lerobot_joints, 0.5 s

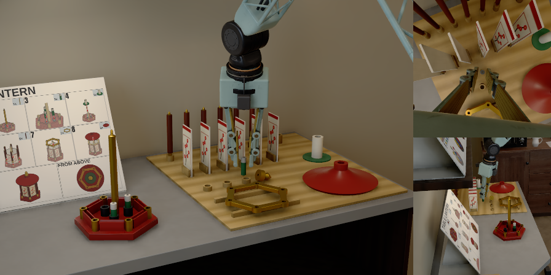R joints -5 40 95 -11 36 43, 903 31 62, 18 -10 -98, -50 -87 0, 26. Torso joints 13. Camera -580 852 675, 86 -41 -31, -44 -90 0
{"j1.pos": -4.6, "j2.pos": 39.6, "j3.pos": 95.2, "j4.pos": -11.3, "j5.pos": 35.7, "j6.pos": 43.3, "grip.pos": 15, "t1.pos": 13.2}

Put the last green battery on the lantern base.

{"j1.pos": -4.6, "j2.pos": 39.6, "j3.pos": 95.2, "j4.pos": -11.3, "j5.pos": 35.7, "j6.pos": 43.3, "grip.pos": 0, "t1.pos": 13.2}
